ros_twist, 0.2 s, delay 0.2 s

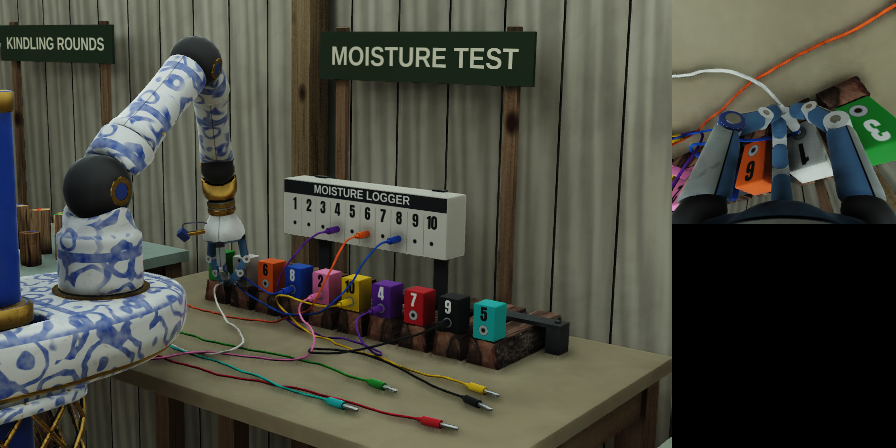R 542 203 856, 12 1 -99, 83 55 10, 8, tips 0 -12 146, 13 8 146, -8 -2 143. Base. Camera -921 -1345 1364, 75 64 -18, 65 -76 1

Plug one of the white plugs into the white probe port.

twist: {linear: {x: -0.015, y: -0.003, z: -0.004}, angular: {x: 0.50, y: -0.51, z: -0.19}}
gripper: {position: 0.022}
thumb: {thumb_x: 0.000, thumb_y: -0.012, thumb_z: 0.001}
index: {index_x: 0.000, index_y: 0.000, index_z: 0.000}
middle: {middle_x: -0.015, middle_y: 0.008, middle_z: 0.000}
cmd_vel: {linear: {x: 0.002, y: 0.000}, angular: {z: 0.00}}
